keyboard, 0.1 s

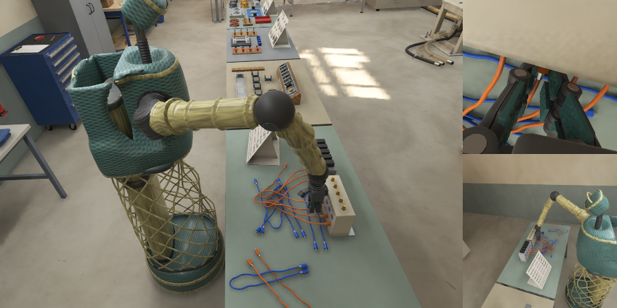R 334 1079 864, 7 100 0, 1 0 -100, 15. Base. Camera 1141, -3 65 76, 100 5 0

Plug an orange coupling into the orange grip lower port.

> d2 x15
